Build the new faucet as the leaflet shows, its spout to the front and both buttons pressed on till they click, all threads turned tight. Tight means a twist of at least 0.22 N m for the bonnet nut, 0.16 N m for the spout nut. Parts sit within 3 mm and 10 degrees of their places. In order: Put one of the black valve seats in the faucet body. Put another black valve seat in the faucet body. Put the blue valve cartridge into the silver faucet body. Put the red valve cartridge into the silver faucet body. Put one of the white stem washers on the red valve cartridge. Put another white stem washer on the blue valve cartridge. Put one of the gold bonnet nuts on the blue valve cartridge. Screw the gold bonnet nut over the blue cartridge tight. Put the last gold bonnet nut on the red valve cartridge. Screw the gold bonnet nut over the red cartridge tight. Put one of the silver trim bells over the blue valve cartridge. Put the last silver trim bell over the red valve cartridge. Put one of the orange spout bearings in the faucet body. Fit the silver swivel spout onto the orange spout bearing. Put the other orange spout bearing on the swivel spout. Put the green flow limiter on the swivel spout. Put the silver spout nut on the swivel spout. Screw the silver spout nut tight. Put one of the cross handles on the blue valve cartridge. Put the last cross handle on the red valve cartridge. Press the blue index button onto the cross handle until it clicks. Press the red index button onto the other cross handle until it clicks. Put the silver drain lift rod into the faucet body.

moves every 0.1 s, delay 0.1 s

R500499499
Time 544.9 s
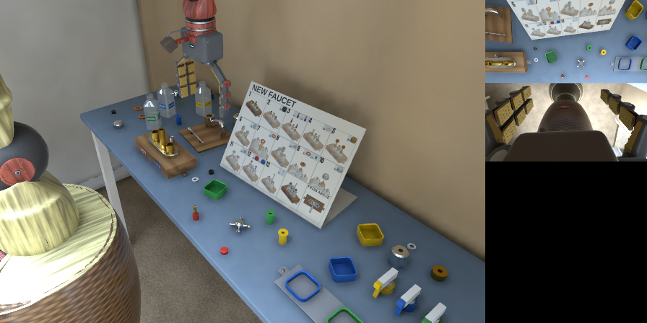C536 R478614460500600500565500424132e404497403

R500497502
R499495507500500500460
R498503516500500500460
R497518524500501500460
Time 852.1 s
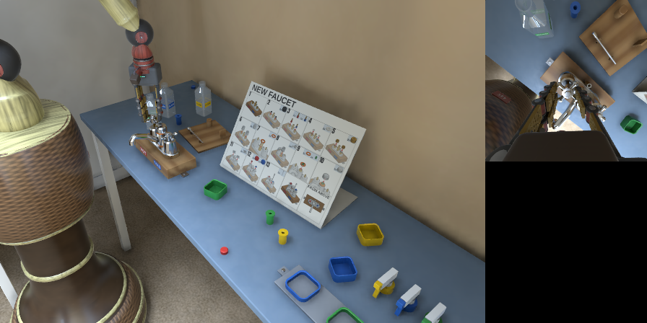C536 R424668545499600501599501487037e367514523

R499505500
R499506500
R499507499
R499506499
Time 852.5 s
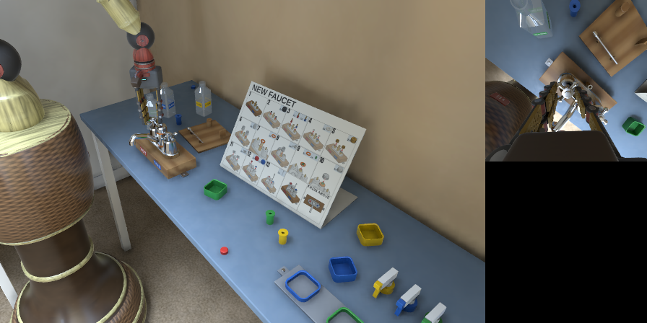C536 R424671545499600501599501487037e369515524

R499503499
hold
R499499499
hold
hold
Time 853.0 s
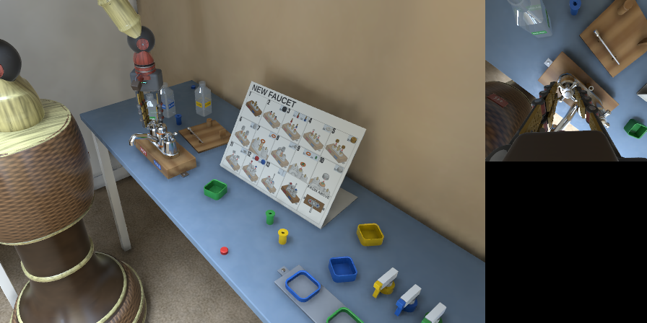C536 R424673545499600501599501487037e370516525

hold
R499499499500500500510
R499499499500500500507
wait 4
R499497500
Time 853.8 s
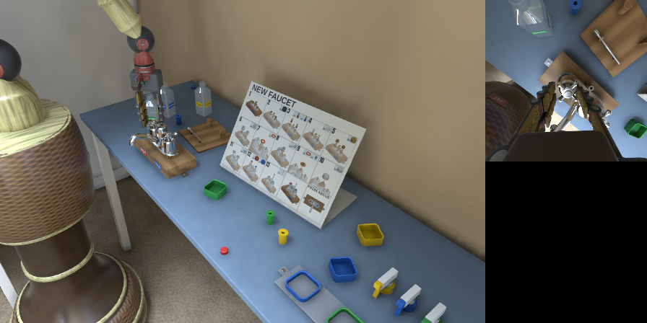C536 R424673545499600501599501487044e370516525

R499490499500501500500
R499482498500503500500
R498478494500509500500
R496479491500516500490
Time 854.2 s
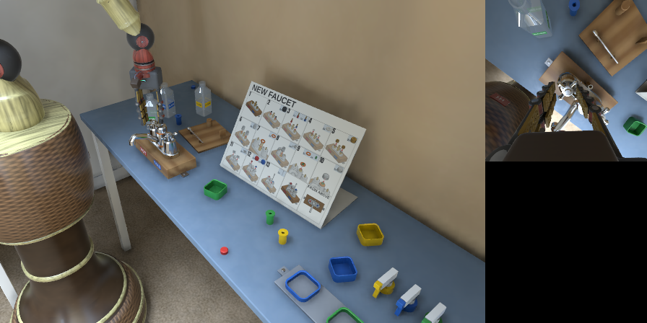C536 R424670545499600501599501485044e368515524

R496482487500520500500
R496485484500520500500
R495489481499520500500
R494492479499520500500
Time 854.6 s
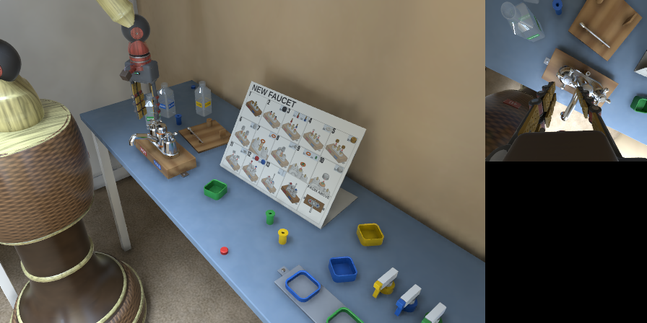C536 R422663541500600501592501461044e362511520

R493495478499520500500
R493498478499520500500
R494501479499520500500
R494505480500520500500
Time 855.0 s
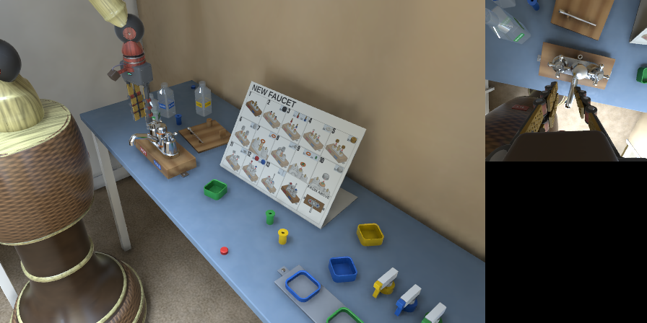C536 R420661532500600501578500437034e358509517

R495511484500517500500
R496517489499514500500
R498522494499508500500
R499523498
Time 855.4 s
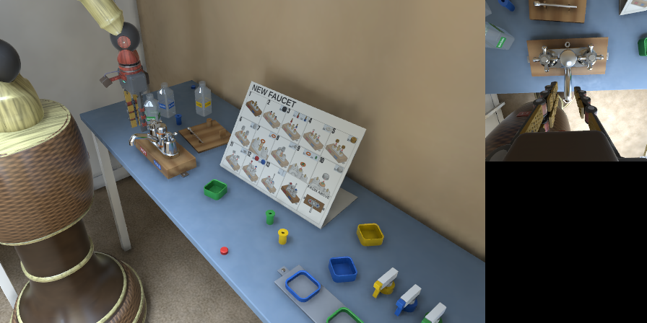C536 R418666526500600501560501420034e360511515

R499519499
R499512500
R498505499
R498501500
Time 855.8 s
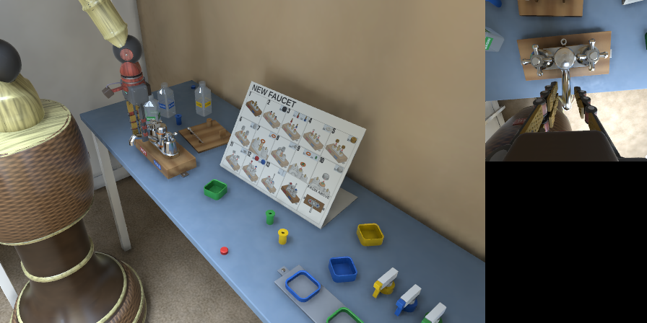C536 R418674525500600500558500419034e366514516

hold
hold
hold
R500498499500501500500
R500498499500501500480
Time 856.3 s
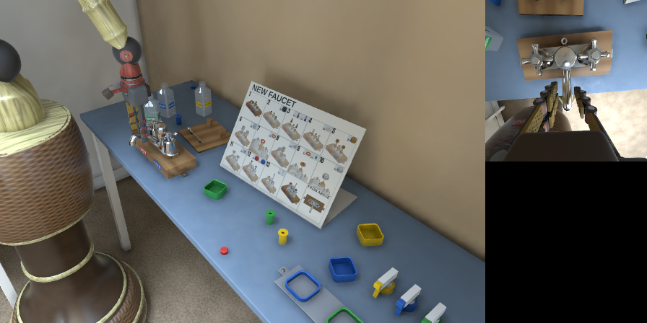C536 R418675525500600500558500419034e367515516

hold
hold
hold
hold
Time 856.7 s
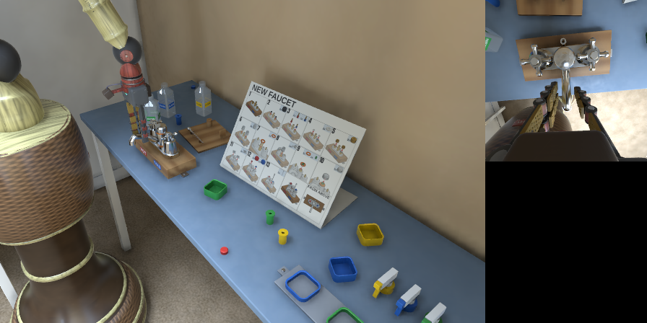C536 R418675525500600500558500418034e367515516

hold
hold
hold
hold
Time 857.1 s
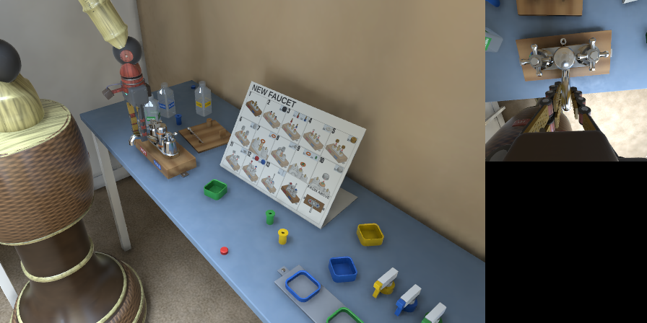C536 R418675525500600500558500418018e367515516

R499498500500500500494
hold
R499498499500498500500
R500498498500497500500
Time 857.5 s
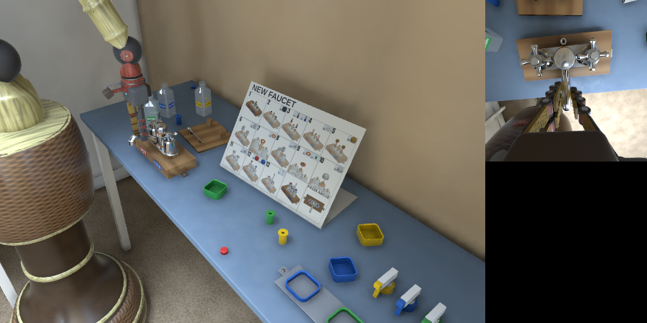C536 R418675525500600500558500418018e367515516

R501498497500496500500
R501498497500496499500
hold
hold
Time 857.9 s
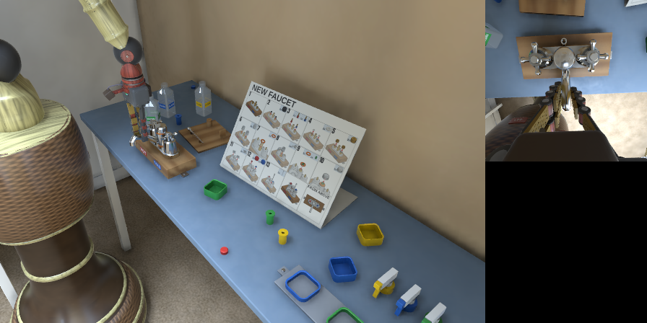C536 R419675524500600500562500422018e367515516

hold
hold
hold
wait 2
R498498500500500500510
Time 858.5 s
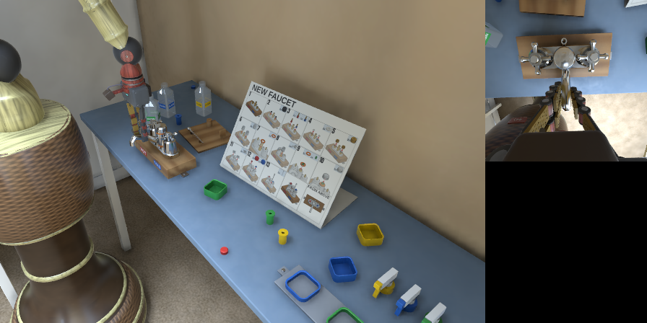C536 R419675524500600500562500422018e367515516

R498498500500500500509
hold
hold
hold
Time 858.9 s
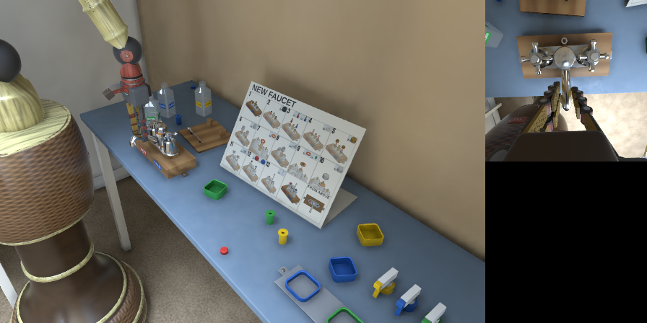C536 R419674524500600500562500422027e367515516

hold
R499493499
R499484499
R500475504500500500515
R500471512
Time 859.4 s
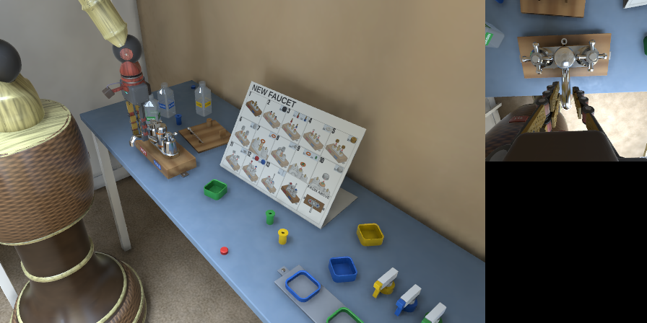C536 R419672524500600500562500422027e365513515

R504473526
R506481541501500500500
R508489553
R508494557501500500500
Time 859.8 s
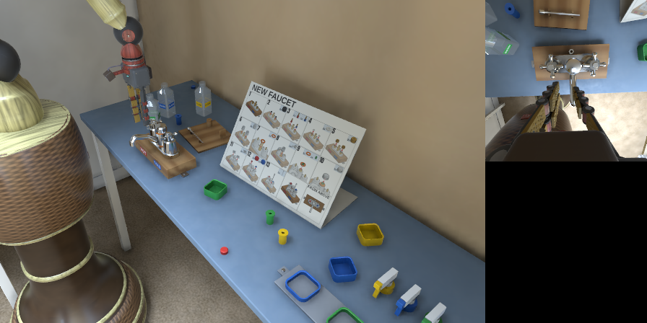C536 R420662534500600500562500422030e359510518

R508496558
R508497557
R508497557
R508497557502500499500
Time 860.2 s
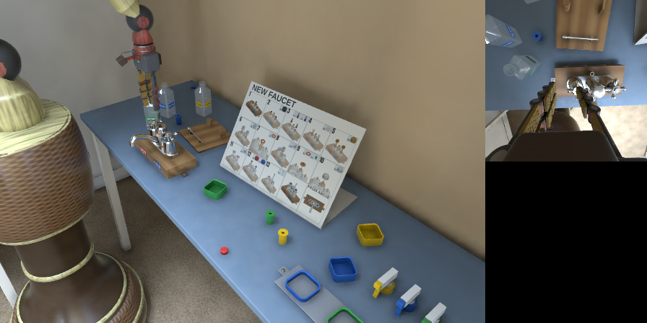C536 R424661557500600499562499422042e363511527

R508497557
R508497557
R509497557
R509497557
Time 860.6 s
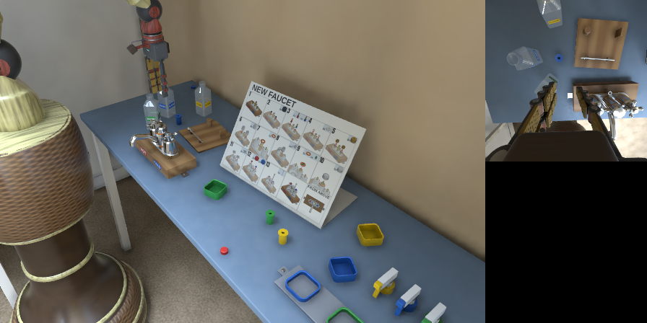C536 R427660580501600500562499422042e367515537

R509497557
R509497556502500499500
R509497556
R509497556
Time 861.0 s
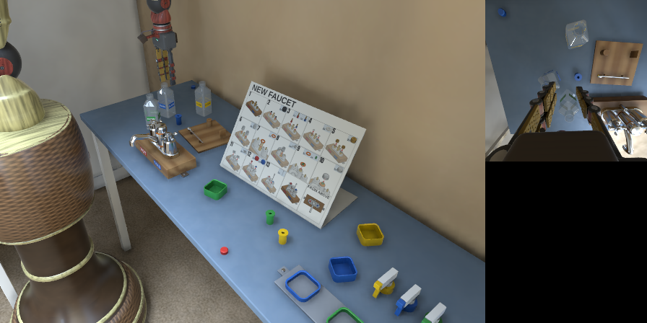C536 R431659604501600500562499422042e372520549

R509498556
R509500557
R509502556
R509505556
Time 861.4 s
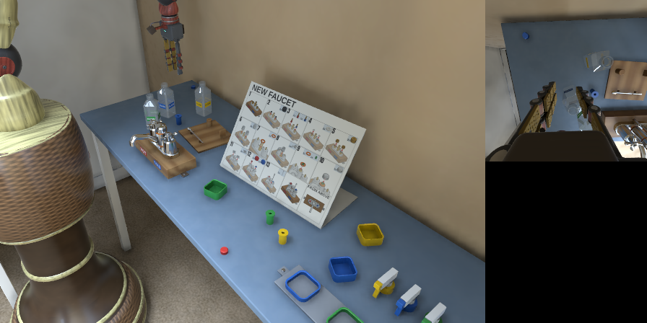C536 R434659627502600501562499422042e376528562

R509508555502500499500
R508512554
R508517552
R508524549
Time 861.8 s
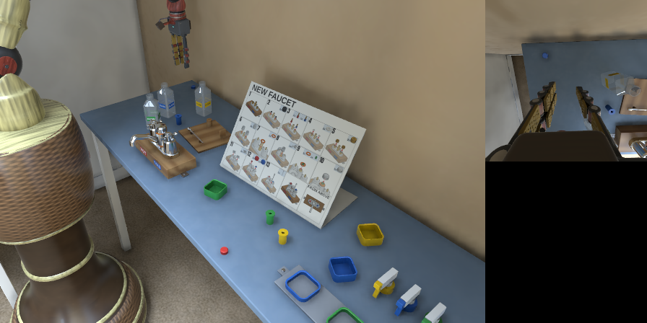C536 R438662650502600501562500422042e381540576

R507532544501500499500
R506540537
R504543528502500499500
R503543516
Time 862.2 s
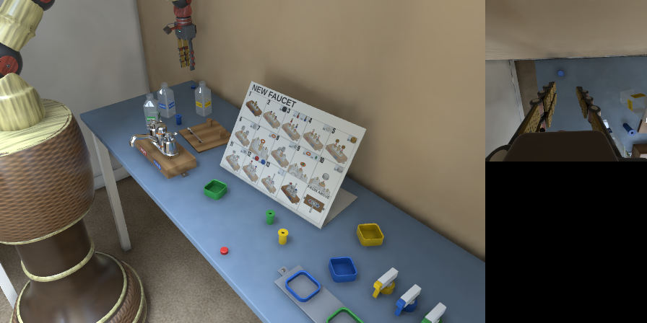C536 R441675669502600501562499422042e385558590

R502535507
R501527501
R501517499
R500511498
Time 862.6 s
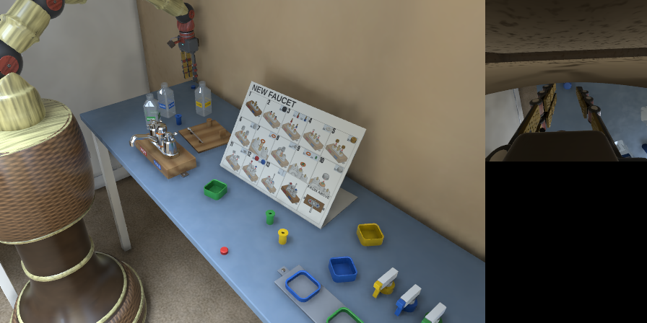C536 R442690674503600502562500422042e387571595

R500504498
R500501498
hold
hold
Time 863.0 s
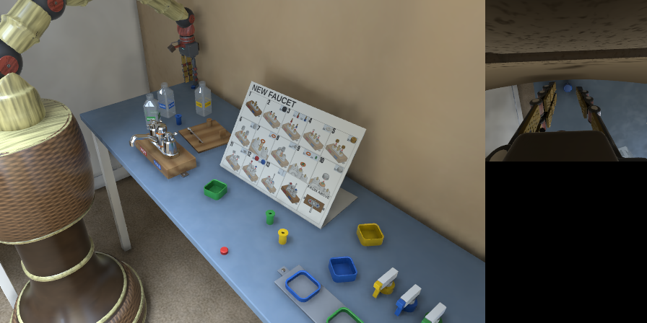C536 R442694674503600503562500422042e388573595

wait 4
R500498497
hold
hold
hold
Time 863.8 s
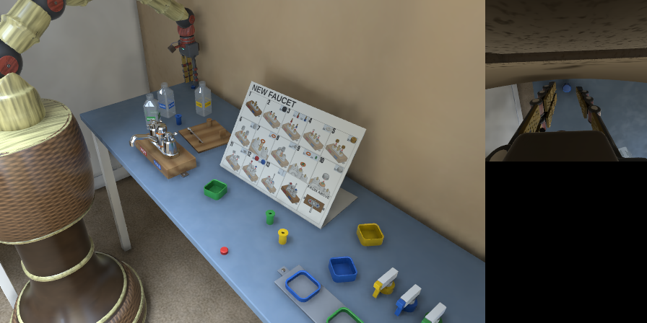C536 R442694674503600503562500422042e388573595

R501503498500500500489
R501508498
R501512498
R501510499
hold
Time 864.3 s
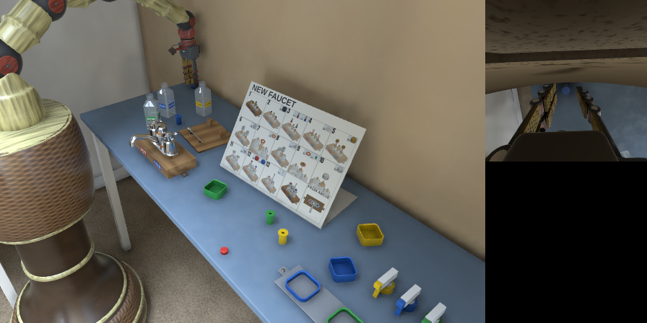C536 R442697674503600502562500422042e389575596

R500500498
hold
R499498498500500499481
hold
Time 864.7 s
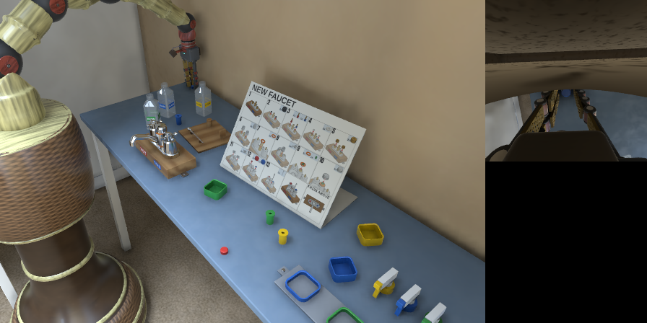C536 R443699674503600502562500422031e389576596

hold
hold
R500498498
hold
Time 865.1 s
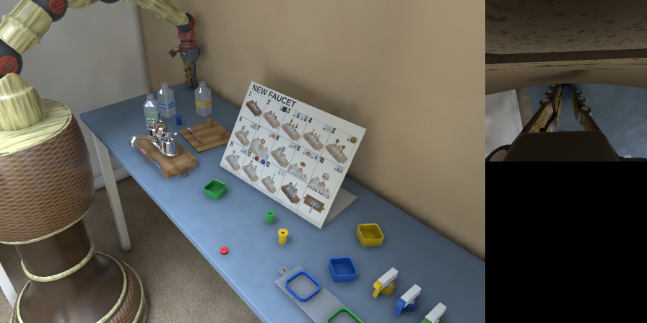C536 R443699674504600502562499422019e389576596

R500497498
R499488497500500500490
R499477495
R499464487
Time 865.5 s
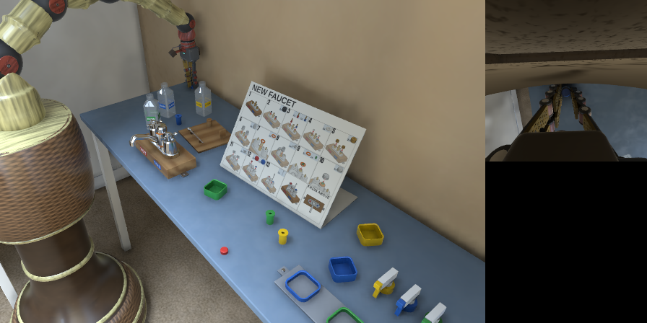C536 R443698674504600502562499422019e388575596

R499458476500500501500
R500458462
R500463452
R499473444
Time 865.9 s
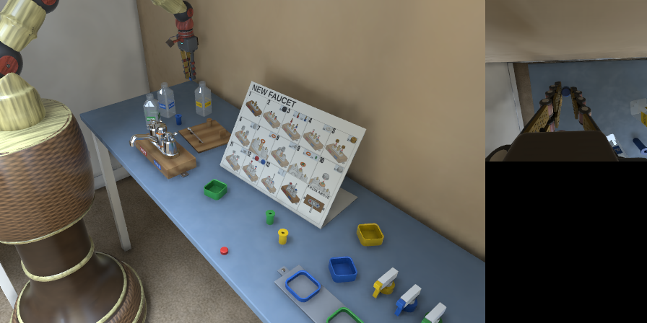C536 R442683666504600503562500422019e387560588

R499479442
R499485440
R500488439
R499491438
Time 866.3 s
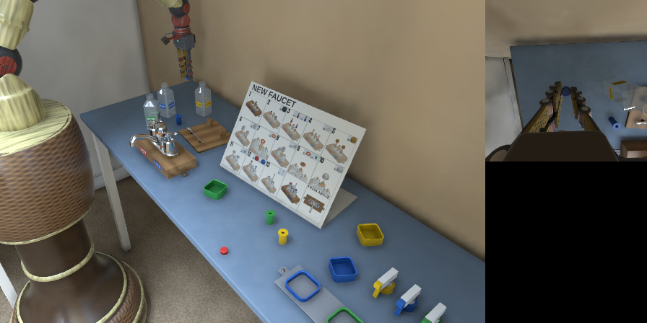C536 R442674643504600503562500422019e384543575

R499491438500500500500
R499491438
R499491438
R499491439
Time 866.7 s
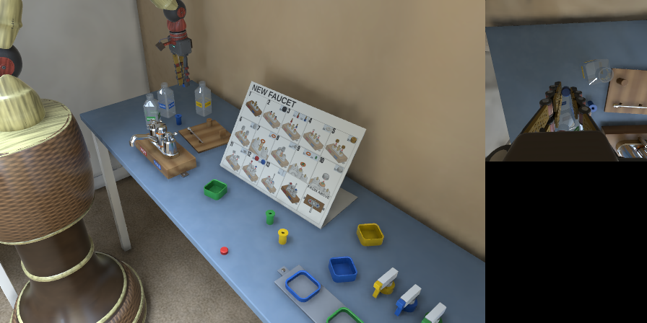C536 R442671619504600504562501422019e382532560

R499491439
R499491439
R499491439
R500491439
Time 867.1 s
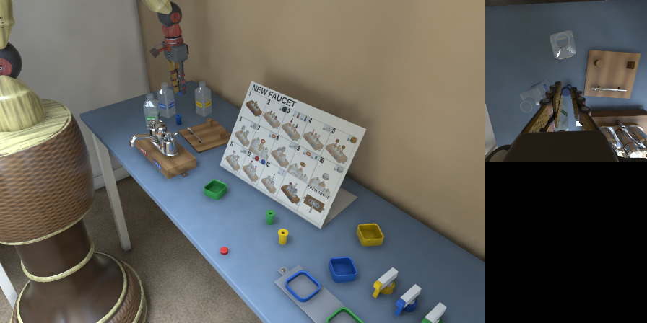C536 R441668595504600504562501422019e379524547

R500491439
R499491439
R499491439
R499491439
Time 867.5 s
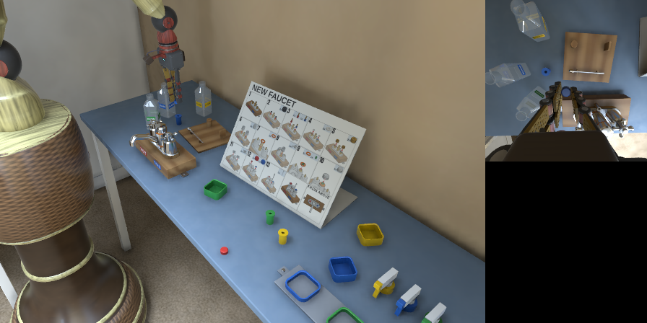C536 R441665571504600504562501422019e375518534

R500491439
R500491439
R499492440
R499496444
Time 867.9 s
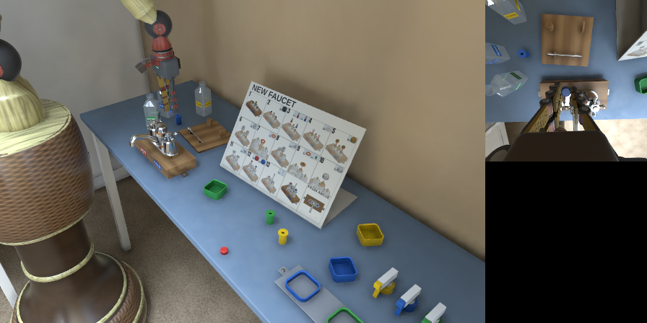C536 R441662546504600504562501422019e371514522

R499501452499500500500
R499507465
R500511479
R500511490
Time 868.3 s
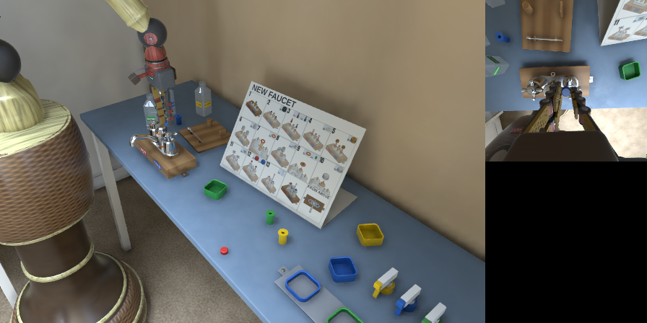C536 R440662527504600505562501422019e370514515

R500508497
R499503499
hold
hold
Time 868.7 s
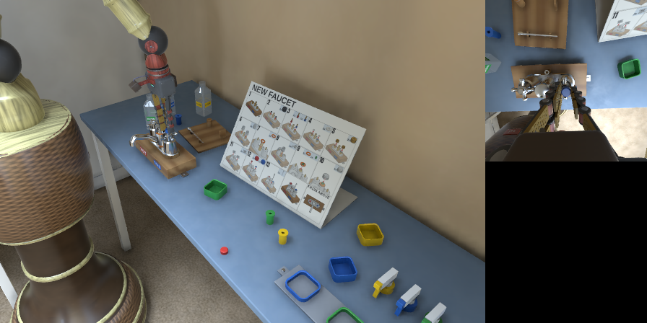C536 R441666525504600503562500422019e373515514

hold
hold
hold
R499498501
R499499502
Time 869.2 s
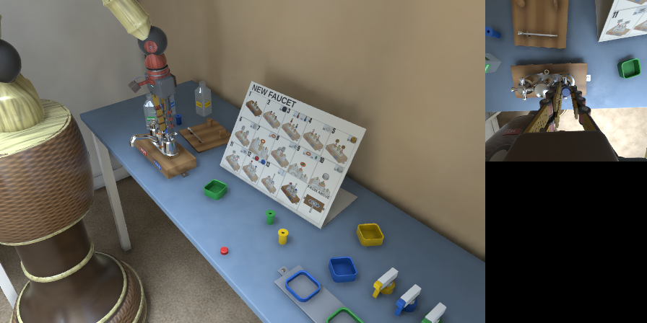C536 R441666524504600503562500422019e373515514

hold
hold
R498498500
hold
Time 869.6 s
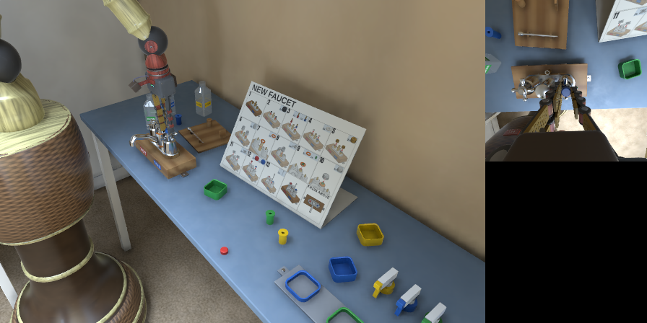C536 R441667525504600503562500422019e373515515

hold
R499501500500500499500
R499503501
R498505501500500499500
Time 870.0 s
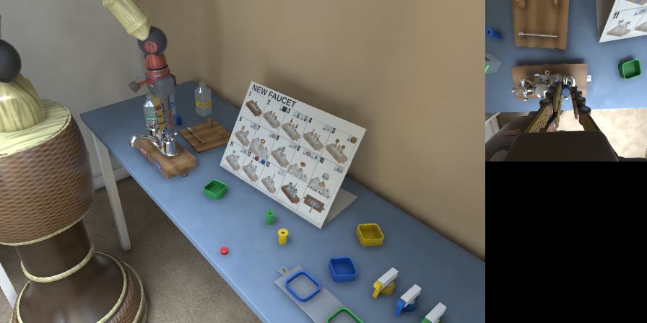C536 R441667525504600503562500422019e373515515

R499504500
R499505500
R499507500
R499510500
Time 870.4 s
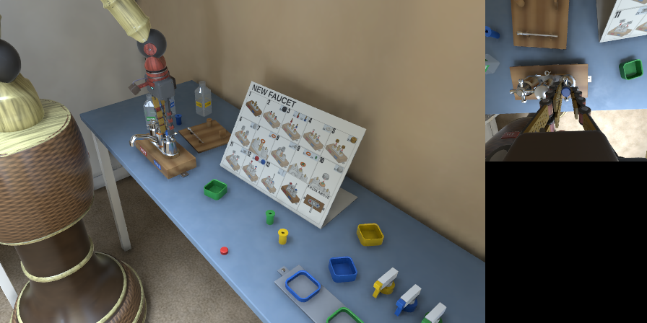C536 R440669525505600503562500422019e374516515

R499513500
R499514500
R499513500
R499509500500500500500
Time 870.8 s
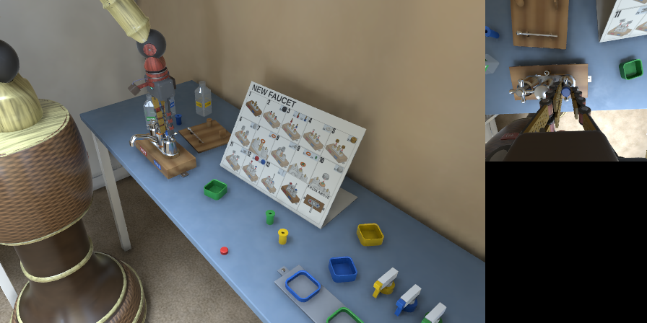C536 R440669525505600503562499422019e375517515

R499504500
R499500500
R499496500
R499495500
